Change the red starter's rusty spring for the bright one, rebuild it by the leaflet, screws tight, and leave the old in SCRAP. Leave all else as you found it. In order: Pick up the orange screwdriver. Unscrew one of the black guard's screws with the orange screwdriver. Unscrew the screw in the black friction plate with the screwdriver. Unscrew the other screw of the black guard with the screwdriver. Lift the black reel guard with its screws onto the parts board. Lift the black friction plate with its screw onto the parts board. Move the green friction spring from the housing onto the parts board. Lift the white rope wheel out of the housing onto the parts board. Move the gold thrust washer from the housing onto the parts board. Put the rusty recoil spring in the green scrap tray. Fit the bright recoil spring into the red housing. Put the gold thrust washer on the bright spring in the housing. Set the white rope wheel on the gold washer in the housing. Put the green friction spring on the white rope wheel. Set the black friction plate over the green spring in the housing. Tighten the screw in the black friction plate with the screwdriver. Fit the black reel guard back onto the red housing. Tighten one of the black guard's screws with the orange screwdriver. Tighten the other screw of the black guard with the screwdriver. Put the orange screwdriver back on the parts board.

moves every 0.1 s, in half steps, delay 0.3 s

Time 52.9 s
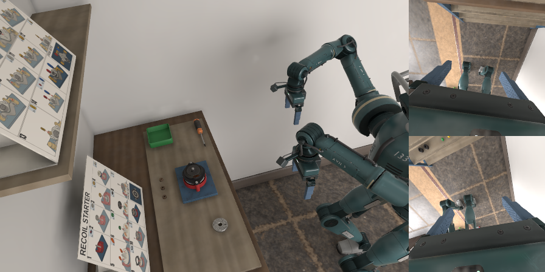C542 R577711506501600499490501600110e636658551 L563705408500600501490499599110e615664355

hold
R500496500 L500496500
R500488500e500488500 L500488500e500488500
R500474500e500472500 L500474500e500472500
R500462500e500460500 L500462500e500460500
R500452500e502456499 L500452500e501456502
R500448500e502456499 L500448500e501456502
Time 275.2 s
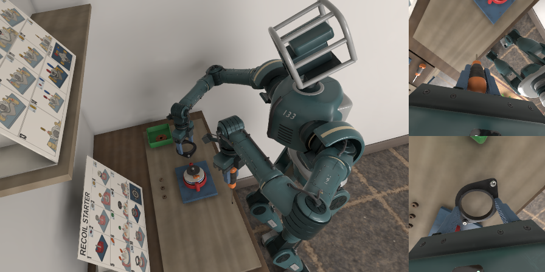C542 R456742499500600500549500587078e497687564 L504691406497600501571501570029e544649342

R521452416
R523464412
R525474408
R524486404
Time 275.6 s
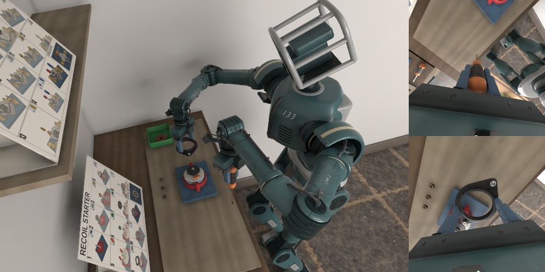C542 R460728486500600500549500587078e490682556 L504691406497600501571501570029e544650342

R522498408
R519514424
R513528448498498501500
R506540474
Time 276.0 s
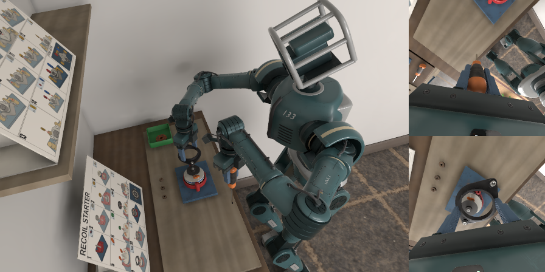C542 R465723466500600501549499587078e483681541 L504691406497600501571501570029e544649342

R502546492
R500546500
R499540503
R499524503
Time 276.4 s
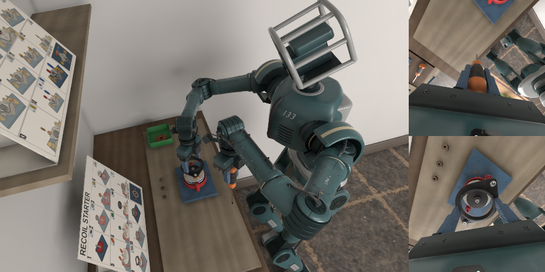C542 R467729457500600500548500587078e481683531 L504691406497600501571501570029e544649342

hold
hold
hold
R500500500502500499509
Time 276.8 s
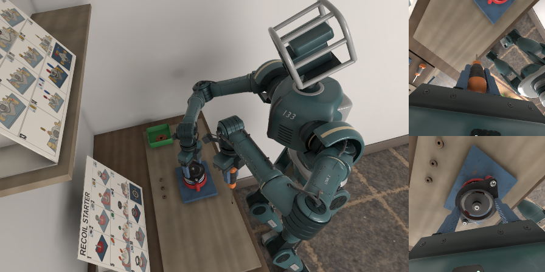C542 R467736457500600500548500587078e482687531 L504691406497600501571501570029e544650342

R500502500503502501500
R500508500
R500514500
hold
hold
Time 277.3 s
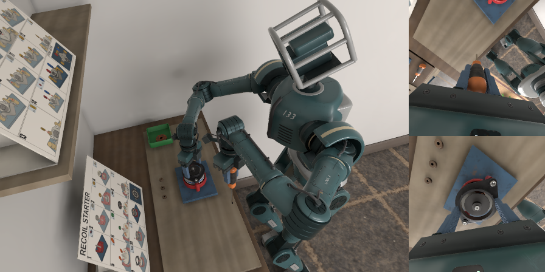C542 R467736457500600501549499587079e481687531 L504691406497600501571501570029e544650342

hold
R500500500
R499500498
hold
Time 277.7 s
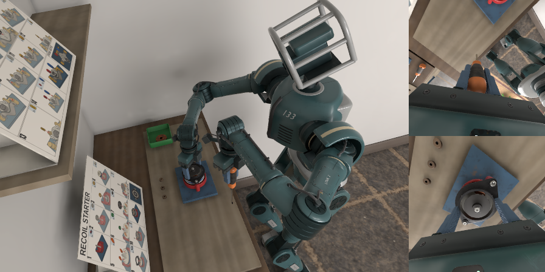C542 R467738457499600501549499587079e482688531 L504691406497600501571501570029e544650342

hold
hold
R501500502
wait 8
R500504500
R500510500
hold
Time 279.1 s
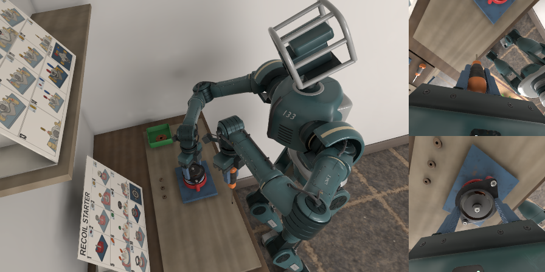C542 R467738457499600501549499587079e482688531 L504691406497600501571501570029e544650342

R500504500500500500509
R500504500
R500508500
R500510500
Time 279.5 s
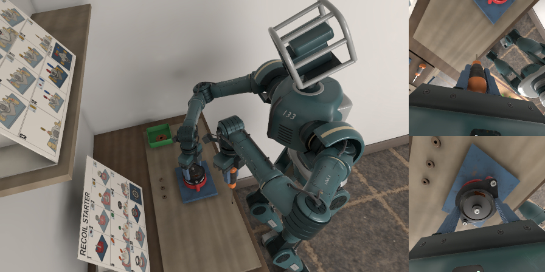C542 R467739457500600501549499587079e482688531 L504691406497600501571501570029e544650342

R500512500
hold
hold
hold
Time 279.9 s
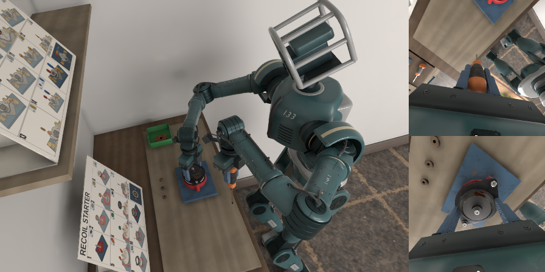C542 R467741457499600501549499587079e482689531 L504691406497600501571501570029e544649342

R500506500500500500513
hold
hold
hold
R499494503
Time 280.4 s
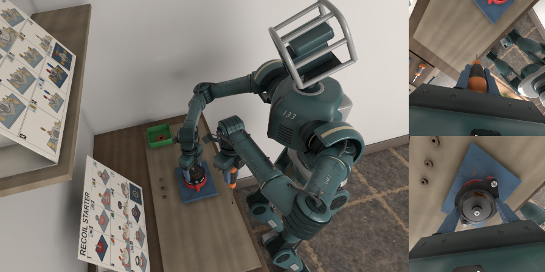C542 R467741457499600501549500587083e482689531 L504691406497600501571501570029e544650342

R501476502
R500456500
R500444500
R499444513500504500463 L491498508501484502500
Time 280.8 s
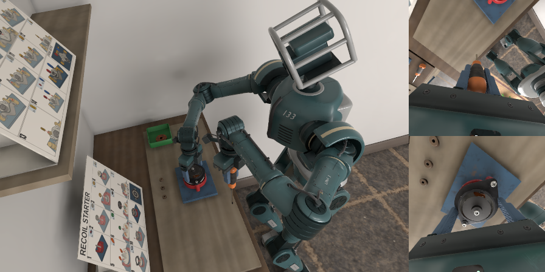C542 R467740457500600501549499587092e482689531 L504691406497600501571501570029e544650342

R497448536500512500500 L475500524501456502500
R495458564500520500500 L459500542500428500500
R493466589500528500500 L449500556500404500500
R493476604500532500500 L442500561500390500500e444464564
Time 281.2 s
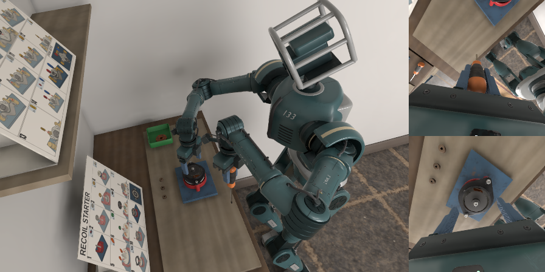C542 R467729459499600501551500586083e481684532 L503691407496600502565501576029e543649342

R492482607500534500500 L441498562501388502500
R494488608499534498500 L441498562499386503500
R492490607499534498500 L442500564499388503500
R492492607500534500500 L443500563501388502500e459476578
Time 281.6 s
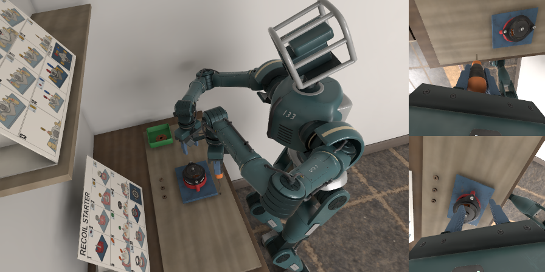C542 R465723478499600501568500574055e485681547 L492691419497600499500501600029e532644353

R492494609500534500500 L442500561501386502500e466476581
R493496611500534500500 L441500562501386502500e468482585
R492500609500534500500 L442502561499386503500e468492585
R492504599502532499500 L455514547499396503500e477498566
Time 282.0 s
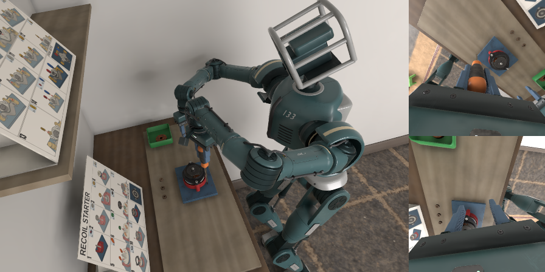C542 R464721498500600500582500557055e496679565 L481691430499600497435502576029e522639369

R493506589502528499500 L476532526501412502500e486504536
R495506561500520500500 L493534507501440502500
R499504527 L499518498500472500500
L502504499
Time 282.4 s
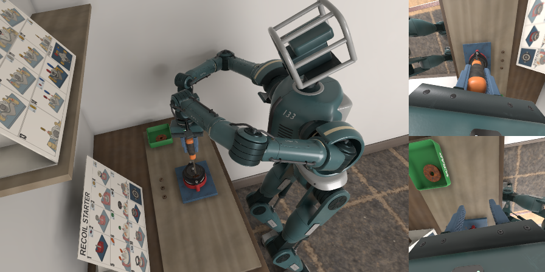C542 R462721523500600500595500533055e509676579 L469693443501600496400501497029e516636386

hold
R499500498
hold
L500502500
L499510503
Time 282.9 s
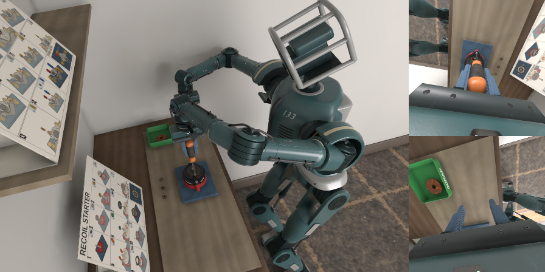C542 R462722528500600500596500527055e515674582 L469696444502600497402501478029e515637388

L499520503
L499526503
L500524500
L500520500
L500514500
